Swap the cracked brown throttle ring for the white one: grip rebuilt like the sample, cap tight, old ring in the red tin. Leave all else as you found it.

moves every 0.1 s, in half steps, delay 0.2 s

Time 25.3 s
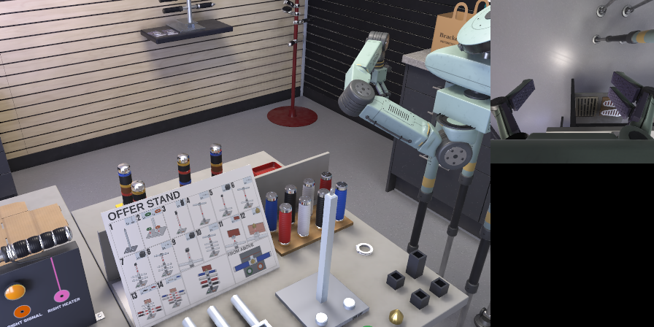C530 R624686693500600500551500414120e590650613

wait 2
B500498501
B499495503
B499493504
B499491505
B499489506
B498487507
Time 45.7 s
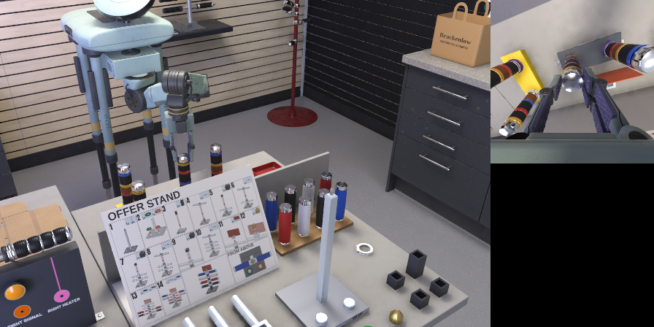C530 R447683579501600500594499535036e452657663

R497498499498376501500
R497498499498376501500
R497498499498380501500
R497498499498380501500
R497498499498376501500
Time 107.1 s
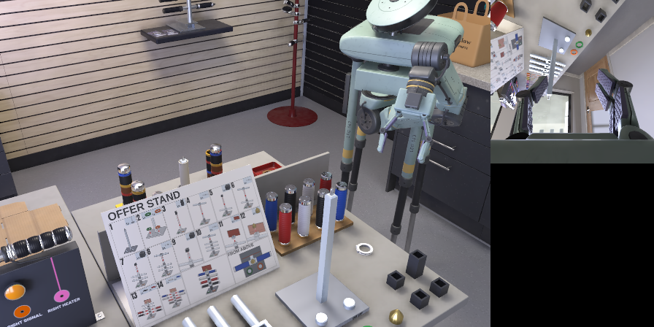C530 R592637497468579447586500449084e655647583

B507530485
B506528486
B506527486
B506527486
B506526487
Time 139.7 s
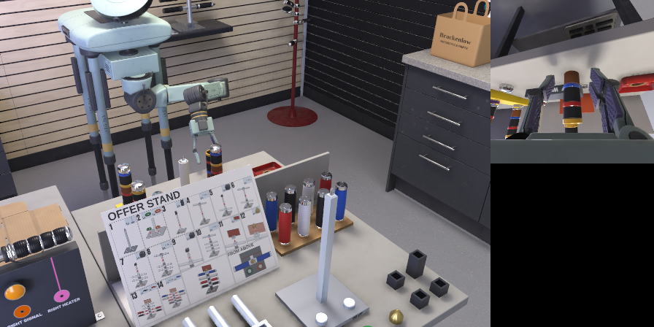C530 R462716634520579442596497529061e467694755

R516524444
R517526443500500500493
R513520455
R509512469
R504504484
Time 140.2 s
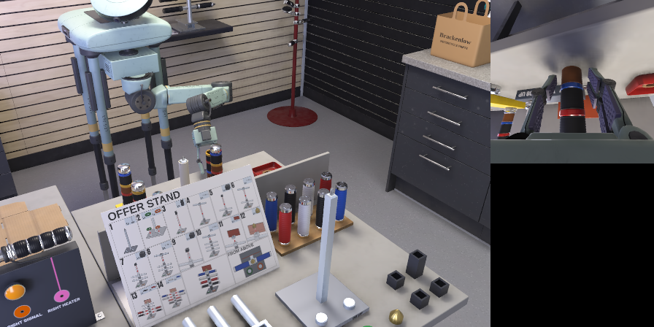C530 R466722622520579442596498529053e471694745

hold
hold
R501500502500500500479
hold
hold
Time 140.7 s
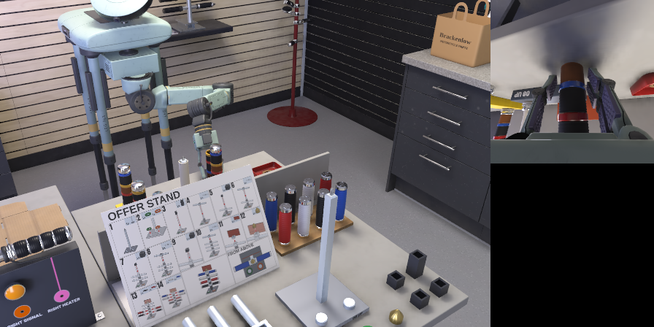C530 R467723619520579442596497529053e473694741

hold
hold
hold
R500500500500500500492
hold
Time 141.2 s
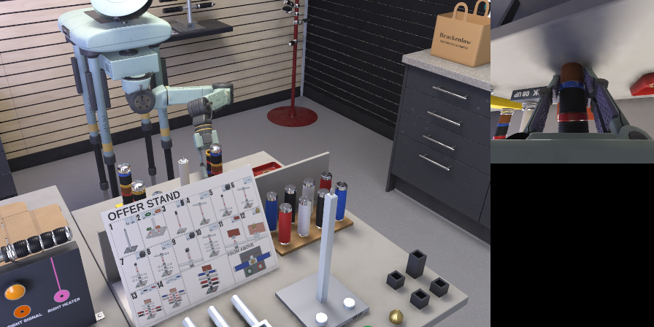C530 R467723619520579442596497529038e473694741

hold
hold
R500500500500500500504
hold
hold
R500482500
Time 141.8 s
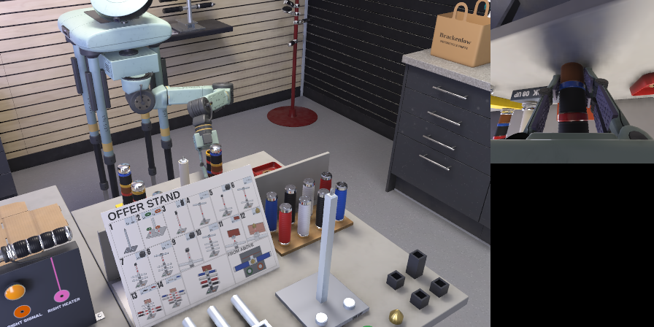C530 R467723619520579442596497529038e473694741

R500458500e503482493
R500432500e504468488
R497416499
R496406498
R492404495500498500500
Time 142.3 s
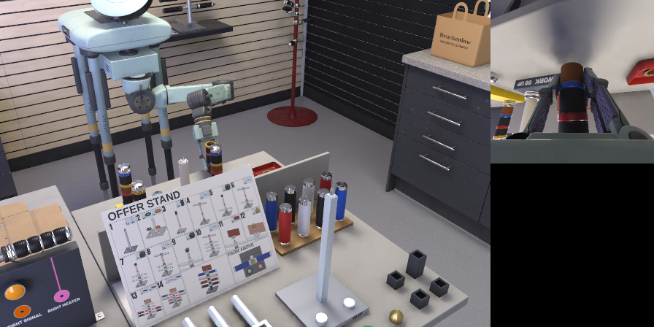C530 R467712619520579442596498529038e473691740

R481408488500496500500
R467412480499494498500
R451428469499490498500
R442442458500486500500
R444452441500486500500
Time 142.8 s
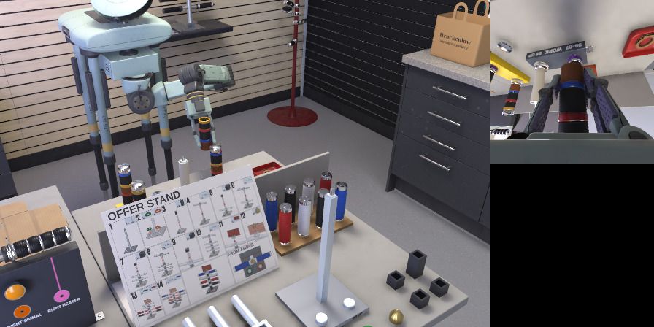C530 R461688616522579443594497533038e474673733

R451458422498484501500
R467466410498484501500
R478470404499486498500e481474386
R486476410499488498500e484502391
R491484419497488499500e478498408
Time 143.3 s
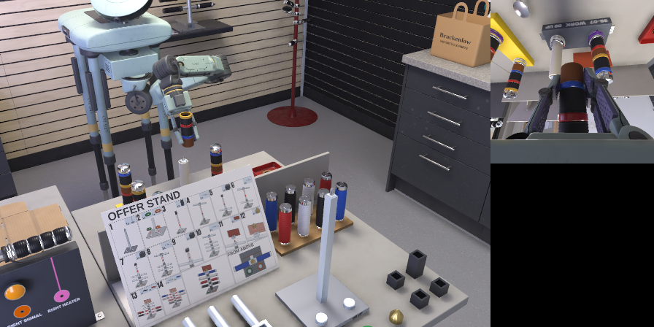C530 R449676596530579447589497546038e470655709

R496496442497490499500e481494441
R497508464499494498500
R501526483
R500534493
R502524499
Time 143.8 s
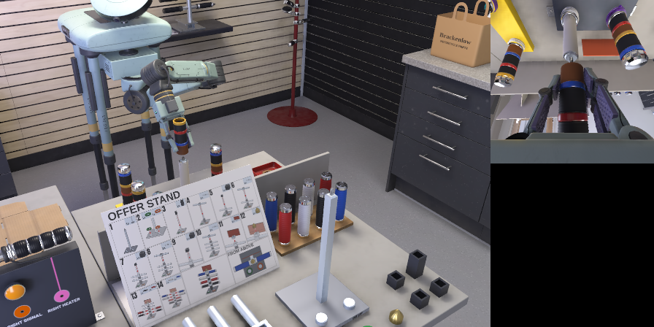C530 R447674580535579449585497553038e466653688

R501508502
hold
hold
R500506500
R498514501
R498518501
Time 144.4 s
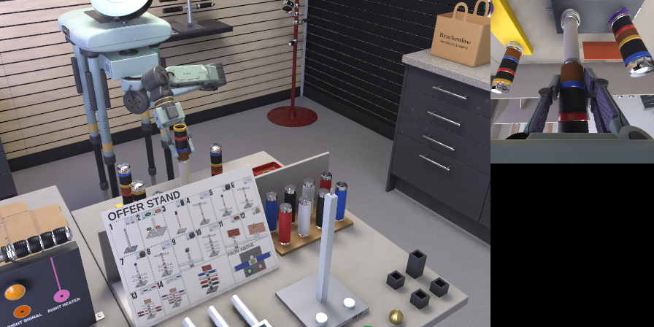C530 R447679580535579449585497553038e466655688

R500516500
R500510500
hold
hold
R500518500
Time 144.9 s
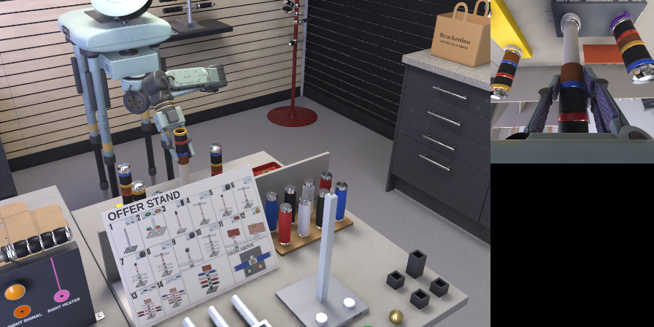C530 R447682580535579449585497553038e467657688

R500540500
R500552500
R500556500
R500558500
R500560500
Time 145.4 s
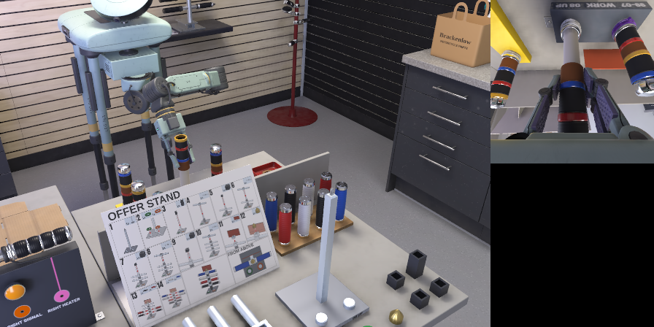C530 R447689580535579449585497553038e468660688

R500558500e510534501
R498556501
R498546501
R498532501500500500520
R500516500
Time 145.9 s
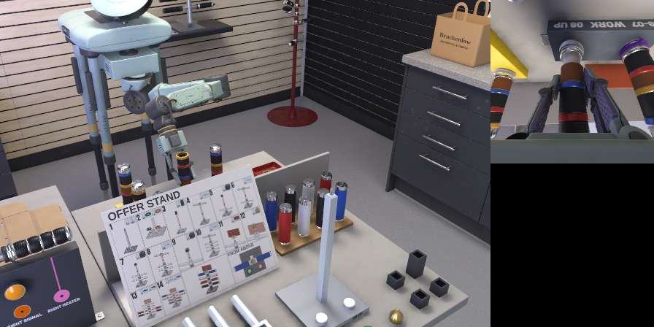C530 R447705580535579449585497553038e471668689

R500504500
hold
hold
hold
hold
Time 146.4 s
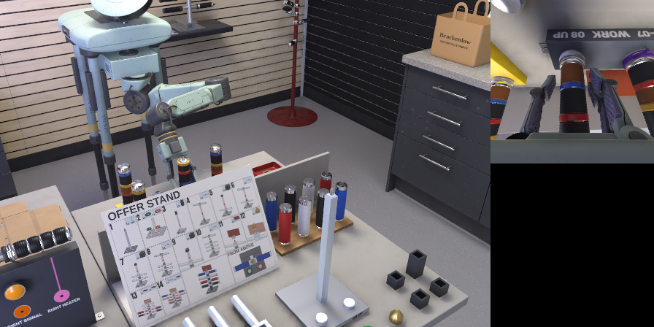C530 R447709580535579449585497553059e471669689

hold
R490494518
R476486538
R469482549501500502500
R468486547504500502500
R470494532508500505500
R473504514515500510500
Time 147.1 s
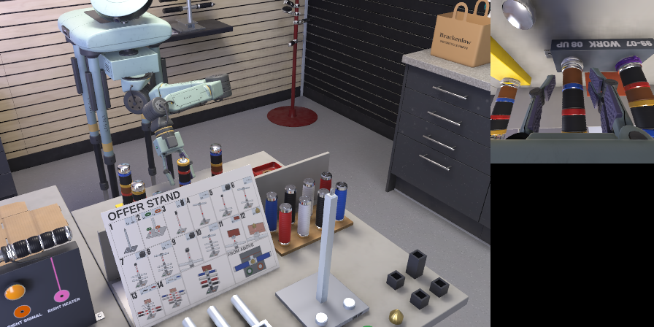C530 R443707587535579449585497553058e472667692

R473512502521498515500
R469516495526498517500
R466518494529500518500e484510446
R466518494528500520503e483512447
R468518493528500520500e483512452
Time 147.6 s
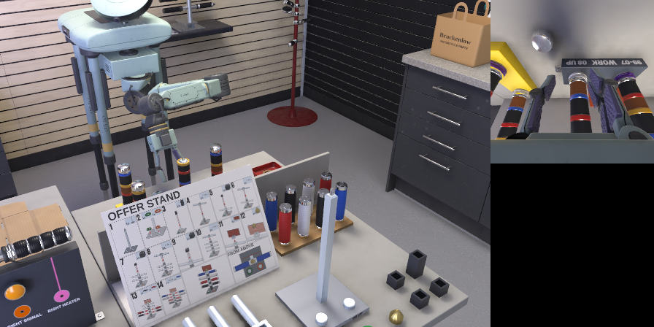C530 R435708590526589462584498554058e470666687

R468516493527500519500
R465518495527500519500
R467516496526500517500
R475514497524500516500
R479510496519500512500
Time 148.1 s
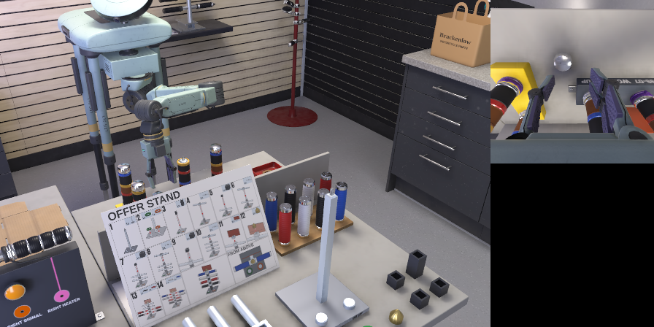C530 R426713589509599487585499553061e465669674

R489506497510500506500
hold
hold
hold
R500522500500500500495
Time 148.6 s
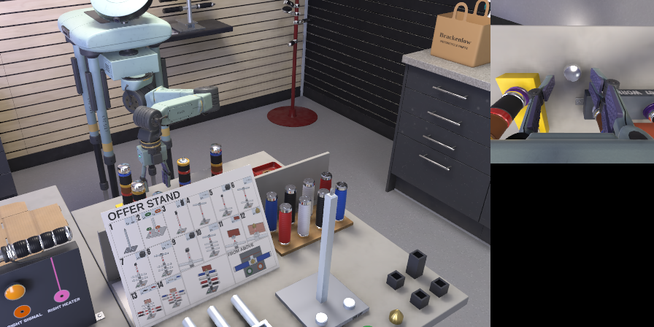C530 R421715588500600501585500553061e461671667

R501542502500500500491
R500548500
R500540500
R500524500
hold
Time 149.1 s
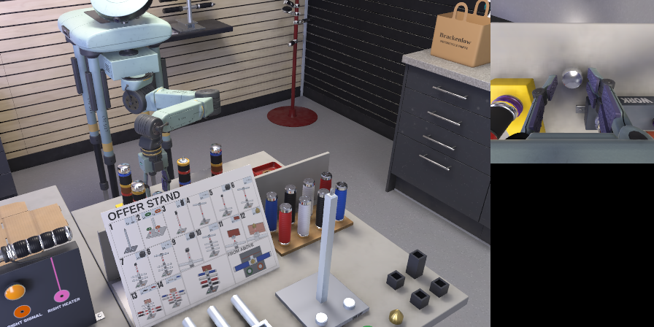C530 R421723588500600501585500553052e462674667

hold
R500500500500500500476
R500500500
hold
hold
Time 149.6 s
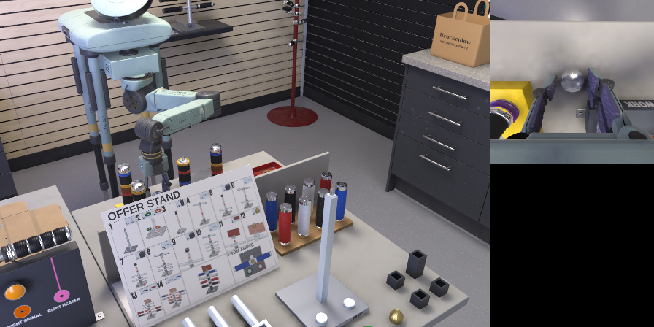C530 R421725588500600501585500553049e462676667

hold
hold
hold
hold
hold
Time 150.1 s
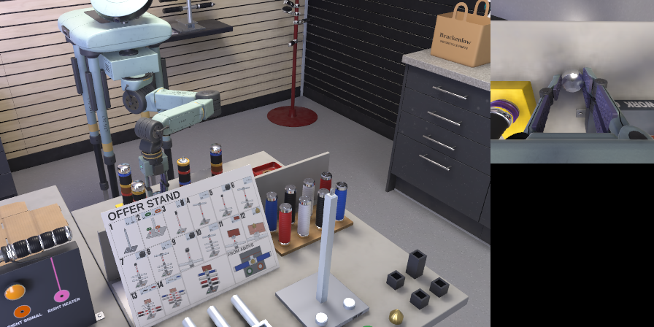C530 R421725588500600501585500553036e462676667

hold
R500474500498498501500
R500444500498492501500
R500416500500468500500
R500404500502440499500
R502404499502418499500
R503414498500404500500
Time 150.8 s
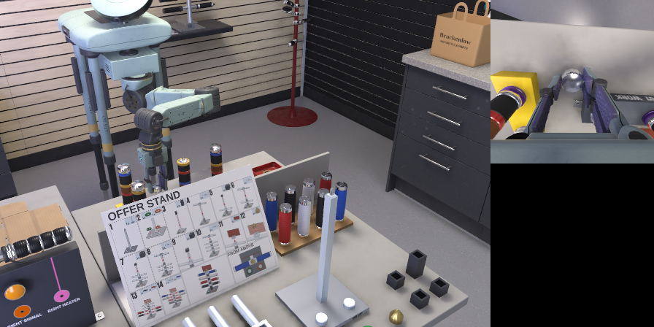C530 R421715588500600500579500562036e461670667

R506434499500400500500
R510450497500398500500
R513464495500398500500
R516472495500396500500
R516478495499396498500
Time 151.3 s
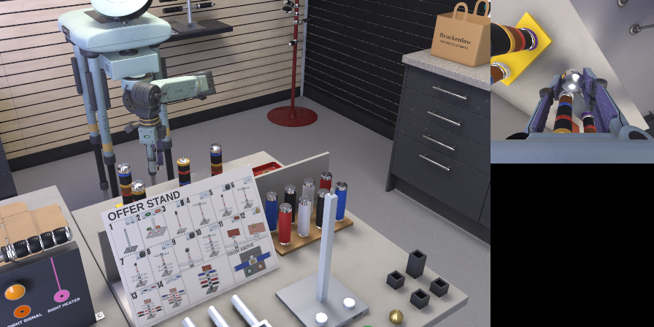C530 R422694588500600500504500600036e457655668

R516478495499396498500
R516476495500396500500
R516476495498396501500e495492499
R518478494500396500500e495494499
R518480494500396500500e492488498
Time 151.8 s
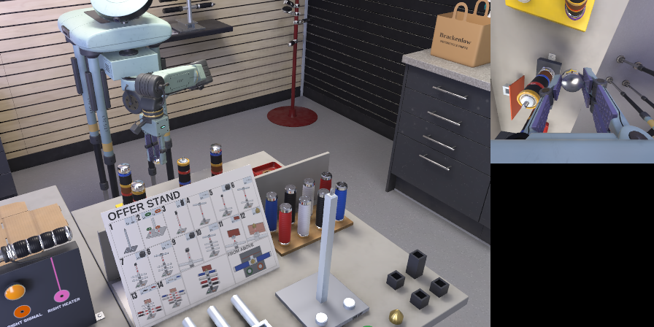C530 R427687586500600500420500560036e453647670

R516476495500396500500e493492497
R516478495499396498500e493490500
R518482494500398500500e489486497
R516482492500398500500e493496492
R518484494500398500500e494496494
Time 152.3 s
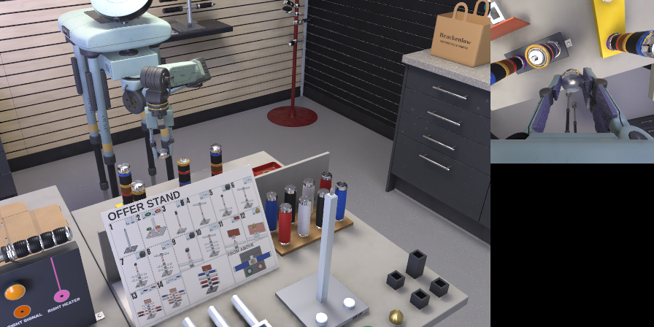C530 R431681585500600500405500468036e452645670

R519486493500396500500e490486499
R521488492500398500500e494498494
R524488493500396500500e495502491
R524492493500396500500
R524492493499396498500
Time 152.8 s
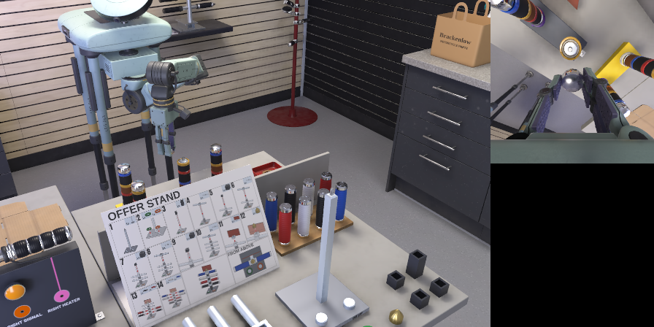C530 R436677583500600500472500404036e450643668

R524494490499396498500e495500491
R527498491500396500500e499508487
R527500491500398500500
R524498493500408500500
R516504495500428500500
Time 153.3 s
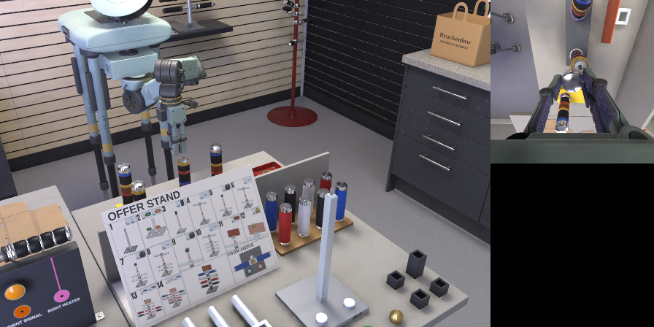C530 R443675581500600500563500423036e448642667

R511514496500452500500
R505524497500478500500
R502526499500494500500
R501524502
R501516502
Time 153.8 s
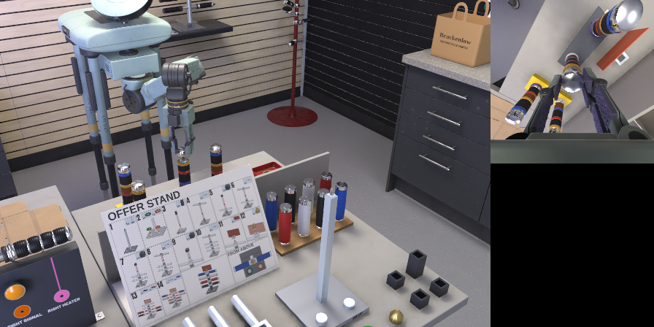C530 R447678580500600500595500469036e447642666

R500508500
hold
hold
R500502500500550500500
R500502500500600500500
R500502500500618500500
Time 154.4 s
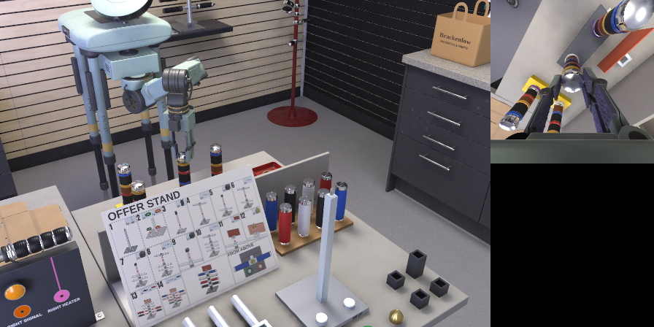C530 R447682580500600500595500469036e449643667

R500502500500620500500
R500502500500624500500
R500502500500622500500
R500502500500618500500
R500502500500620500500
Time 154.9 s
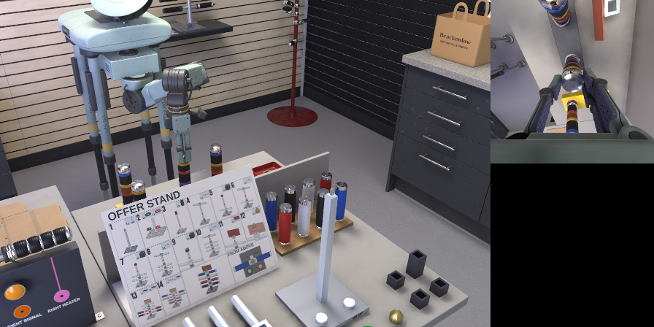C530 R447682580500600500522500402036e451647666

R500502500500620500500
R500502500500620500500
R500502500500622500500
R499502498500622500500
R499502498500618500500
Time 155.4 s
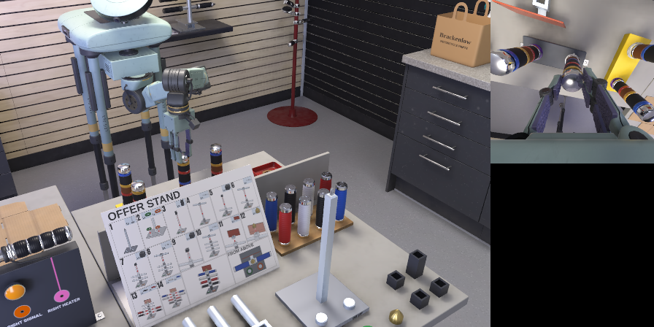C530 R447682580500600500423500437036e452651665

R499502498500622500500
R499502498500620500500
R499502498500620500500
R499502498500618500500
R499502498500620500500
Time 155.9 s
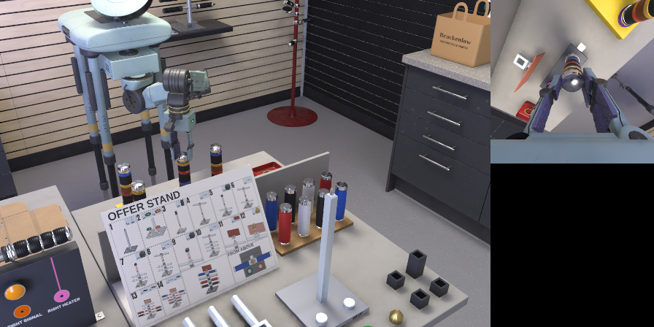C530 R447682580500600500410500543036e453654664

R499502498500622500500e498498501
R497502499500622500500
R497502499500618500500
R498502501500622500500
R498502501500624500500
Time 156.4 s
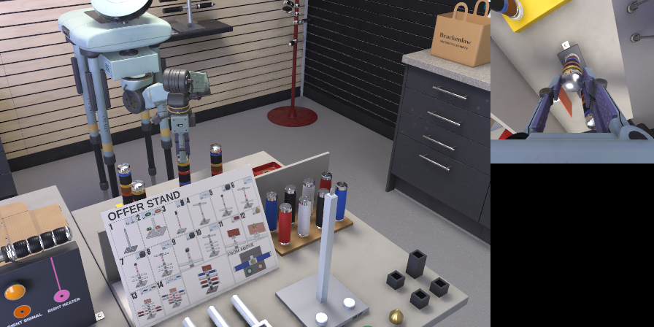C530 R447682580500600500499500600036e453655663

R498502501500620500500e500492504
R498502501500620500500
R498502501500610500500
R498502501500570500500
R498502501500528500500
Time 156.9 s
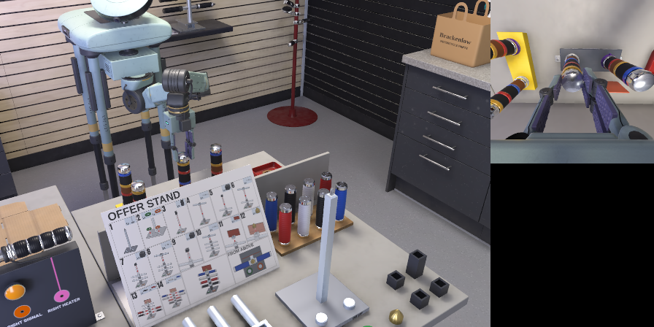C530 R447682580500600500590500544036e453655663

hold
hold
R500502500500448500511
R500502500500398500500
R500502500500382500500
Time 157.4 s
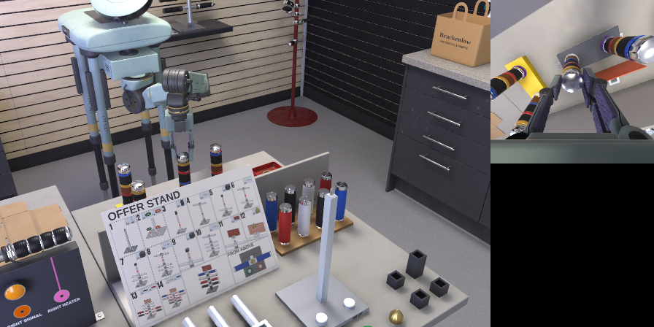C530 R447682580500600500599500513036e453656663

R500500500500380500500
R500500500500376500500
R500498500498380501500
R501500502500382500500e497482511
R501500502500380500500
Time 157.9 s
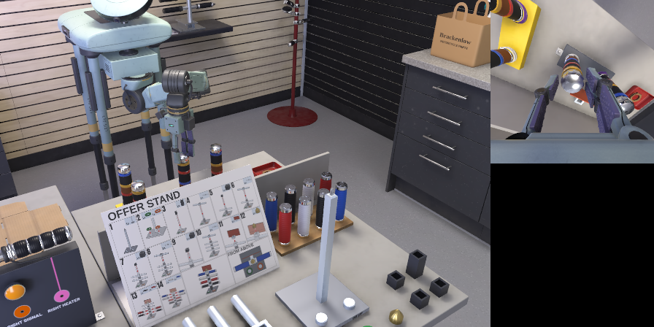C530 R447682580500600501538500593047e452654663

R500498500500380500500
R500500500500378500500
R500500500500380500500
R500500500500382500500
R500498500500380500500
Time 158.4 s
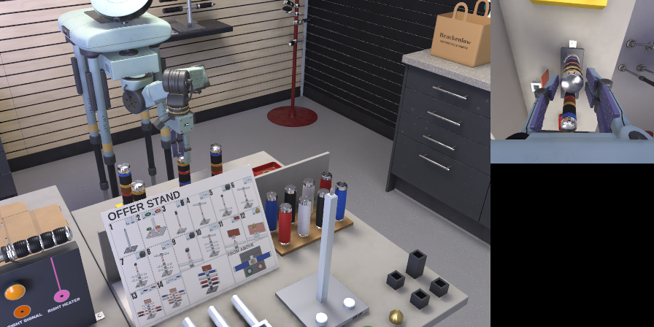C530 R447682580500600500433500574047e451649665

R500498500500376500500
R500500500500376500500
R500500500500380500500
R500500500499382498500e501498502
R500500500500378500500
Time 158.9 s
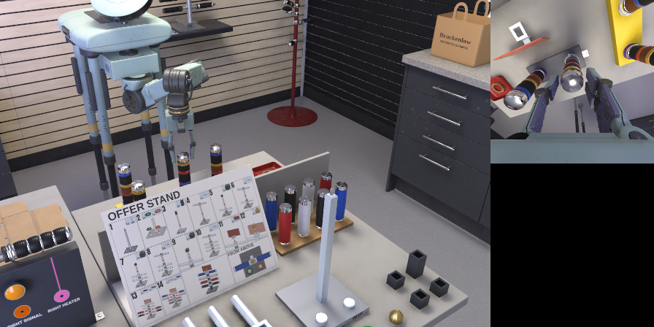C530 R447682580500600500404500471047e450645667

R500500500500378500500e501502497
R500498500500378500500
R500500500500378500500e497498499
R500500500500380500500e501506497
R500500500500380500500
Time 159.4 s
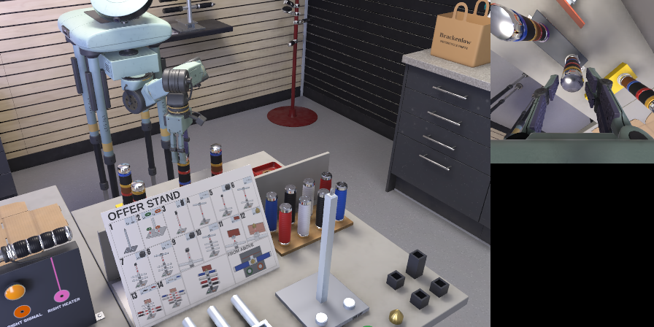C530 R447682580500600500484500401047e449644667

R500500500500396500481
R500498500500480500500
R500500500500568500500
R500502500500612500500
R500502500500618500500
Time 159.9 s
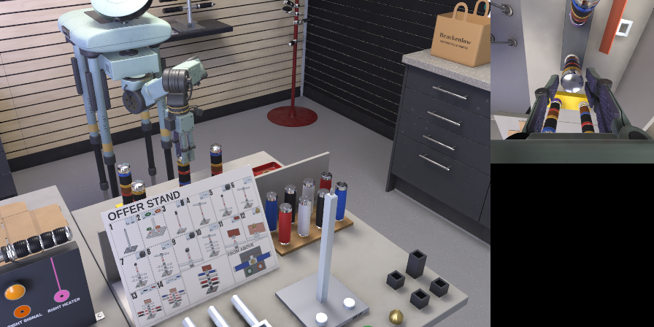C530 R447682580500600500561500421044e449643667

R500502500500622500500
R500502500500622500500
R500502500500622500500
R499502498500622500500
R499502498500622500500
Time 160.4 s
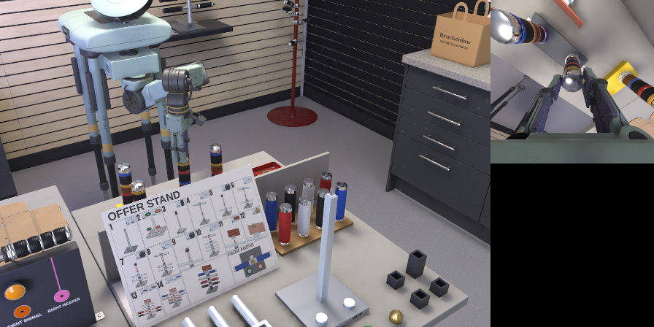C530 R447682580500600500458500409037e451648666

R500502500500618500500
R500502500501620502500
R500502500501620502500
R498502501500620500500
R498502501500622500500
